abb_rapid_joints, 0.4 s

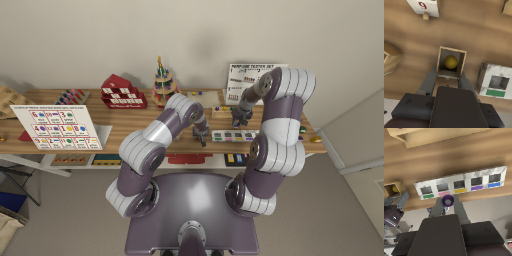R joints 11 27 19 98 0 36 -11, 451 -270 156, 0 0 -100, 0 -100 0, 28. L joints -36 41 33 83 -38 14 72, 443 -52 29, 25 0 -97, -1 -100 0, 52. Torso joints 725. Base. Head 0 57. Camera 13 -2 788, 54 0 -84, 0 -100 0
T_ROB_R: MoveAbsJ [11.4,26.6,18.7,98.2,-0.5,36.4,-11.1], vmax, fine, tool0;
T_ROB_R: g_MoveTo 27.7;
T_ROB_L: MoveAbsJ [-36.5,40.8,32.6,83.3,-37.6,14.4,71.8], vmax, fine, tool0;
T_ROB_L: g_MoveTo 51.7;
Set_torso [725.3];
Set_base [0.0,0.0,0.0];
Set_head [-0.1,57.0];

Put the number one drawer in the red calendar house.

T_ROB_R: MoveAbsJ [11.4,26.5,18.8,98.3,-0.5,36.4,-11.1], vmax, fine, tool0;
T_ROB_R: g_MoveTo 0.0;
T_ROB_L: MoveAbsJ [-36.4,39.1,30.4,85.9,-34.7,15.5,68.7], vmax, fine, tool0;
T_ROB_L: g_MoveTo 41.7;
Set_base [-0.2,0.0,0.0];
